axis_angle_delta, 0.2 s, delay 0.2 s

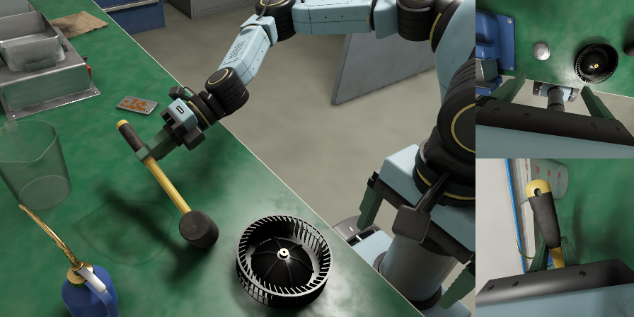R 617 -329 104, 90 4 -43, -39 -30 -87, 25. L 464 117 230, 0 0 -100, 0 -100 0, 110. Camera 773 218 605, -41 -61 -67, -84 54 3

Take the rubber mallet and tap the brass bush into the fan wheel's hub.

right position: 0.1 -0.3 0.5; rotation: 0.15 -0.94 0.30 5.0; gripper: 0.0
left position: 0.0 0.0 0.0
